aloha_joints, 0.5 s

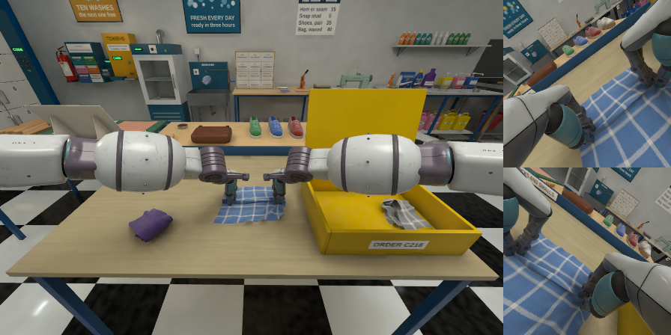R joints 126 40 -108 100 54 -56 70, 829 -111 21, 1 -1 -100, 99 10 1, 0, tips 22 45 154, 33 61 154, 11 62 155. L joints 128 37 -111 100 -125 56 -106, 824 81 21, 0 0 -100, -100 9 0, 0, tips 21 -44 155, 33 -59 154, 10 -62 155. Torso joints 367. Base. Head 0 32. Camera 244 0 519, 85 0 -52, 0 -100 0
[2.231, 0.639, -1.936, 1.750, -2.190, 0.982, -1.845, 0.00, 0.021, -0.044, 0.155, 0.033, -0.059, 0.154, 0.010, -0.062, 0.155, 2.196, 0.694, -1.890, 1.752, 0.935, -0.984, 1.225, 0.00, 0.022, 0.045, 0.154, 0.033, 0.061, 0.154, 0.011, 0.062, 0.155, 0.367, 0.000, 0.000, 0.000, -0.001, 0.550]

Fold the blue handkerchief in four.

[2.293, 0.657, -1.910, 1.780, -2.167, 1.018, -1.862, 0.00, 0.024, -0.075, 0.143, 0.030, -0.049, 0.149, 0.007, -0.050, 0.149, 2.261, 0.713, -1.868, 1.786, 0.960, -1.019, 1.211, 0.00, 0.024, 0.071, 0.144, 0.030, 0.050, 0.150, 0.008, 0.050, 0.149, 0.367, 0.000, 0.000, 0.000, -0.003, 0.550]
